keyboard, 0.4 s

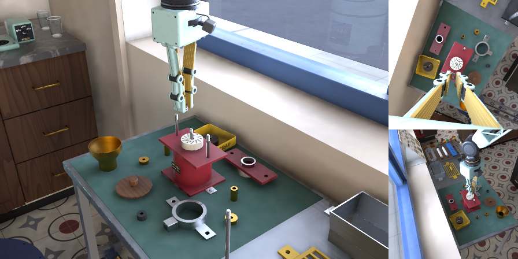R -38 457 958, -1 100 2, -59 1 -81, 18. Base. Camera 677, -1 49 87, 100 2 0

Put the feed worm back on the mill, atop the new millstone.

> d16 f32 s20 x18
